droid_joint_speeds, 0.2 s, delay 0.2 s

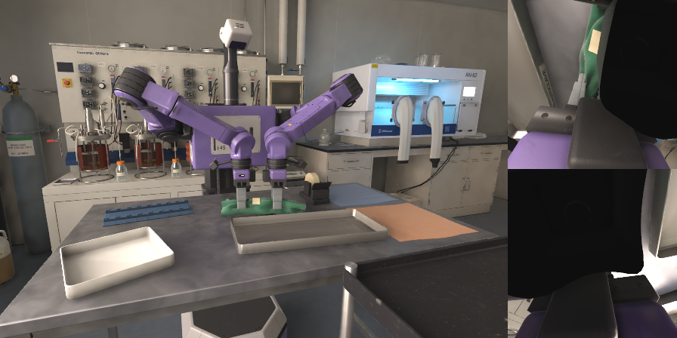R joints 118 22 60 126 -58 -71 35, 332 -32 33, 0 0 -100, 98 -19 0, 15. L joints 123 28 53 126 -57 -68 -1, 363 80 33, 0 0 -100, -97 23 0, 26. Torso joints 714. Base. Camera 1182 -243 330, -94 28 -20, 29 96 0

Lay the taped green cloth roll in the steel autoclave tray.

[0.05, 0.02, 0.03, 0.00, 0.09, -0.04, -0.03, 0.91, 0.06, 0.02, 0.03, 0.02, 0.09, -0.05, -0.03, 0.81, 0.000, 0.000, 0.000, 0.00]
